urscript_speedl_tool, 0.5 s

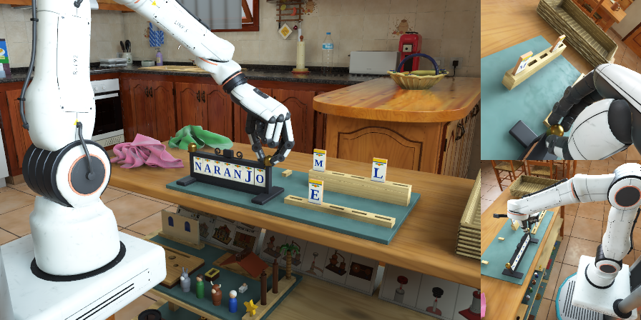R 70 298 1028, 1 100 2, 94 0 -35, 14, tips 23 48 176, 34 82 178, 9 84 177, -14 61 79, -31 59 72. Camera 425, 0 29 96, 100 1 0

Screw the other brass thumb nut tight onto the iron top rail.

speedl(in_tool([-0.001, 0.000, 0.000, 0.00, 0.01, 2.04]), a=5)
rq_move(255)
set_thumb([0.000, 0.000, 0.000])
set_index([0.000, 0.000, 0.000])
set_middle([0.000, 0.000, 0.000])
set_ring([0.000, 0.000, 0.000])
set_little([0.000, 0.000, 0.000])
